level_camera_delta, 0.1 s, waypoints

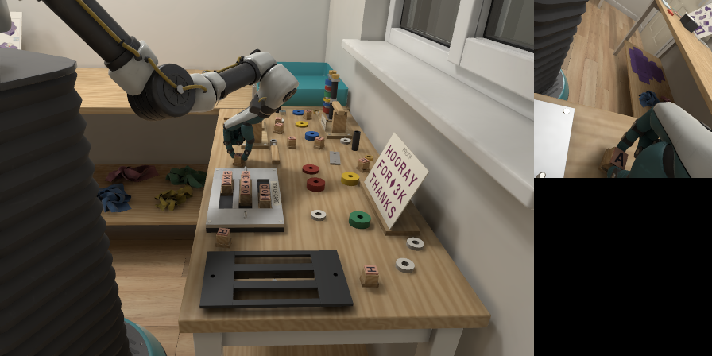R -65 443 976, 0 100 0, -92 0 39, 7, tips 15 30 124, 16 62 125, 6 43 71, -10 40 63, -21 39 57. Base. Camera 473, 1 46 89, 100 -2 0

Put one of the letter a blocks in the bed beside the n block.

R500498500500500501493t502516495i502487495m500500497r500500497l501501497 B500500500
